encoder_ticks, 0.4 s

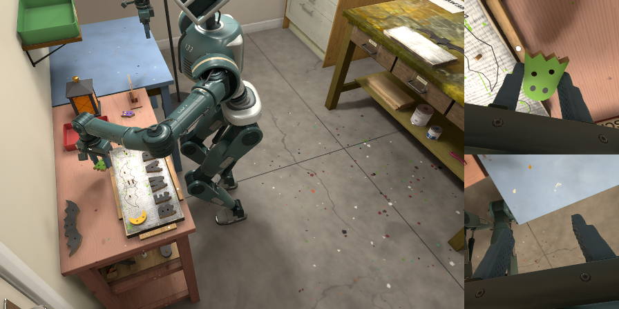R joints 19 127 -17 128 -58 74 -158, 285 -389 228, 0 0 -100, -1 -100 0, 70. L joints 84 50 -93 88 -93 83 -79, 507 285 63, -1 0 -100, 89 -46 0, 40. Torso joints 318. Base. Camera 190 1178 1027, -14 -65 -74, -98 20 1
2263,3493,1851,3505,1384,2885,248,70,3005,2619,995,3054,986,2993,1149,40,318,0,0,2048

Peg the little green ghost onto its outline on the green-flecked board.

2263,3493,1851,3505,1384,2885,248,70,2997,2625,1009,3117,975,3009,1593,30,318,0,0,2048
